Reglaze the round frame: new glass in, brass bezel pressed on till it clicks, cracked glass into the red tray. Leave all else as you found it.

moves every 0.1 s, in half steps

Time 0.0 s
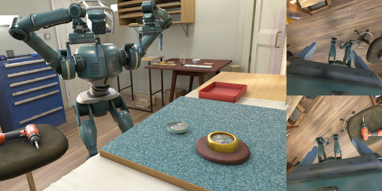C518 R431533498501600500411501454110e358493512 L510531542500600500411500454110e536491611

hold
B504501501
B513505504
B525509508
B537514512
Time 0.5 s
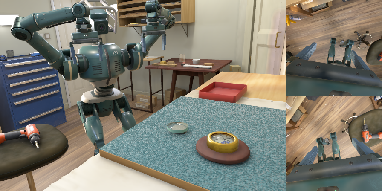C518 R438533493501600500412501453110e363493507 L517530538500600500412500452110e540491608

B547517515
B553520516
B557521518
B557521518
B554520517
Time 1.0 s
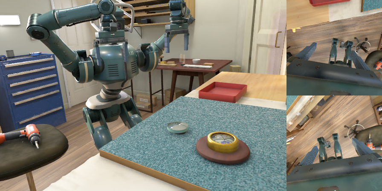C518 R470533473501600500415501447110e393493483 L545531523500600500416500446110e563491595

B548518515
B540515513
B530511510
B519507506
B508502503
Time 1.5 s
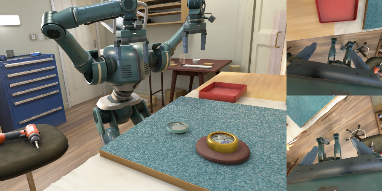C518 R489533462500600500417501444110e415493467 L563531515500600500418500443110e580491587

B507497505
B516492511
B529487519
B541483526
B549480532
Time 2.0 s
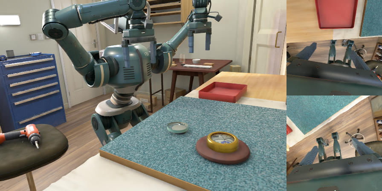C518 R497533451501600500420501439110e423493452 L567531508500600500421500439110e581491580

B554479536
B557477538
B558476538
B557477537
B552479534
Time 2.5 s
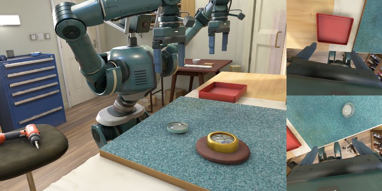C518 R521533423501600500430501429110e448493414 L583531490500600500430500428110e586491564

B545482530
B536485525
B526489518
B515493510
hold
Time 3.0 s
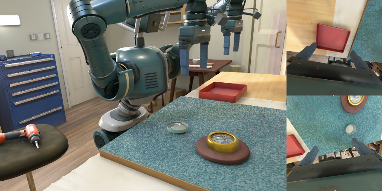C518 R538533409501600500436501423110e465493394 L593531480500600500437500423110e590491554

hold
hold
hold
hold
hold
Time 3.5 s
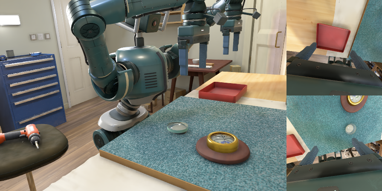C518 R537533410501600500436501423110e465493394 L593531481500600500437500423110e590491554

R500504492501504501482 L496504493496504498466
R502510482504510502500 L492512483492510497500
R504518466508520503500 L487522468487518495500
R506524454510528505500 L482528457483522494500
R508528447513530505500 L477530451481526491500
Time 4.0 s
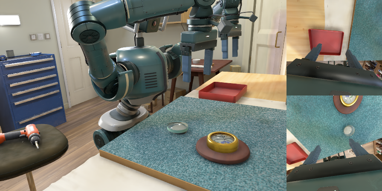C518 R538537403499600506426503433092e466495391 L590535474503599491428496431079e592492554

R508530447513532505500 L475532449478528490500e506506492
R508530447511532506500 L475532449479528492500e506506492
R508528447511532506500 L475532449479526492500e510508488
R510530445513532505500 L477530448478526490500e513510488
R510530445513532505500 L475530449478528490500e512512486
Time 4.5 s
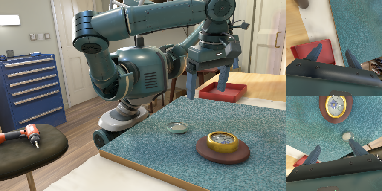C518 R541546386497598520408505462092e468501387 L583544459507594467410492456076e594494550

R510528445511532506500 L474530448479528492500e512512484
R511528447511530506500 L475530449479528492500e514512482
R511528447513532505500 L475530449476528492500e514512482
R510530445513532505500 L474530451476528492500
R510528448510530505500 L474530451479526492500
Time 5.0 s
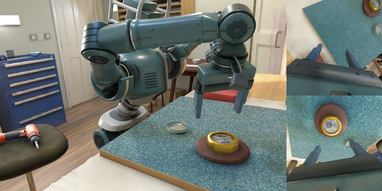C518 R543554371500595533400502492092e474508384 L576553444503585447402493483076e598497545

R509526451510528505500 L474530451479526492500
R508520461508522503500 L474530451479526492500
R505514476504514502500 L475526455479526492500
R502506490501508501500 L480520467483520494500e505508476
L488512478490512495500
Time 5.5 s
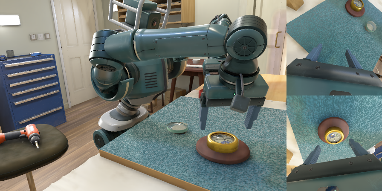C518 R544558364503593538400500508092e479512382 L569560433496575434400500506076e601501537

L495504488
L500502497
hold
hold
hold
hold
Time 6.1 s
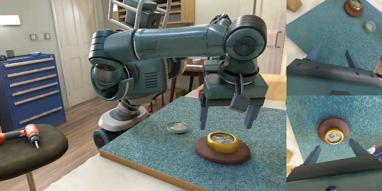C518 R544558364503593537400500508092e479512382 L569560432495574433400500507076e601501535

R500510500500500500492
R500524500
R499536501
R497538503
R497534503
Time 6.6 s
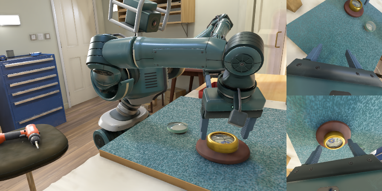C518 R544565364503593537400500508084e478515381 L569560432496574433400500507076e601501535

R499526501
R499514501
R500504500
hold
R500500500500500500460
R500500500500500500460
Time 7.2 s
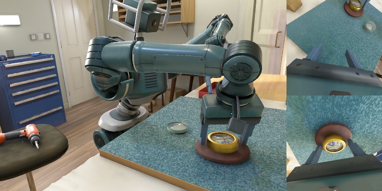C518 R544568364503593537400500508084e477516380 L569560432496574433400500507076e601501535

R500500500500500500460
R500500500500500500460
R500500500500500500490
R500500500500500500490
R500498500500500500490
R501492504
R504484510
